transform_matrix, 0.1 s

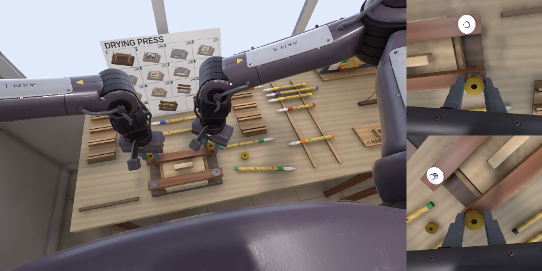R 413 -99 883, 0 1 -100, 61 79 0, 29. L 414 96 885, 1 0 -100, 21 98 0, 28. Base. Head -12 59. Camera 122 -14 1456, 50 -10 -86, -20 -98 0
right matrix: -0.792 0.610 0.001 0.413 0.610 0.792 0.005 -0.099 0.003 0.005 -1.000 0.883; gripper: 0.029
left matrix: -0.977 0.215 0.005 0.414 0.215 0.977 -0.001 0.096 -0.005 0.000 -1.000 0.885; gripper: 0.028
base: 0.000 0.000 0.000
head: -0.202 1.030

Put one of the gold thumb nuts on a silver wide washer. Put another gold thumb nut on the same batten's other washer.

right matrix: -0.792 0.611 0.002 0.414 0.611 0.792 0.005 -0.100 0.001 0.005 -1.000 0.880; gripper: 0.000
left matrix: -0.977 0.215 0.005 0.414 0.215 0.977 -0.002 0.097 -0.005 -0.001 -1.000 0.881; gripper: 0.000
head: -0.199 1.027
